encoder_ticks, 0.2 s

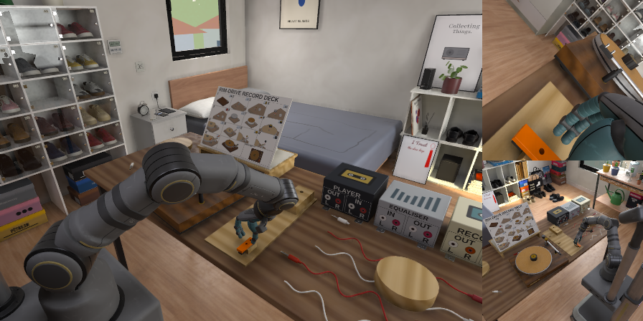R joints 45 48 28 83 14 69 -120, 475 -93 836, 0 0 -100, -2 100 0, 32, tips 13 17 104, 18 61 105, 4 61 106. Torso joints 501. Base. Camera -28 -527 1417, 67 60 -44, 66 -75 -2
2557,2592,2369,2996,2211,2831,680,32,13,17,104,18,61,105,4,61,106,501,0,0,2048

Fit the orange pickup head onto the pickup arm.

2555,2606,2366,2995,2210,2817,677,24,14,24,103,18,57,104,4,58,105,501,0,0,2048
